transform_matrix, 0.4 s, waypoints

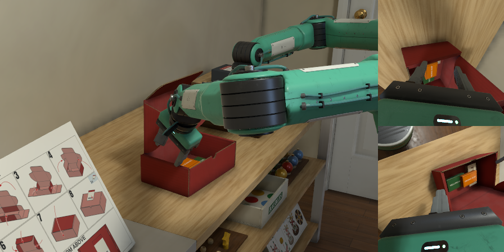R 548 -6 119, 6 44 -90, 21 87 44, 0. L 612 250 112, 45 -36 -82, 82 -18 54, 65. Base. Camera 18 1403 664, 40 -85 -35, -90 -43 2
right matrix: -0.975 0.213 0.058 0.548 0.216 0.871 0.440 -0.006 0.043 0.442 -0.896 0.119; gripper: 0.000
left matrix: 0.343 0.822 0.455 0.612 0.916 -0.185 -0.356 0.250 -0.208 0.539 -0.816 0.112; gripper: 0.065
base: 0.000 0.000 0.000

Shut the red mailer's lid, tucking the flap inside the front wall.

right matrix: -0.907 0.411 0.089 0.602 0.378 0.704 0.601 -0.071 0.184 0.579 -0.794 0.138
left matrix: 0.341 0.826 0.449 0.612 0.917 -0.187 -0.353 0.251 -0.207 0.532 -0.821 0.104; gripper: 0.066
base: 0.000 0.001 0.001
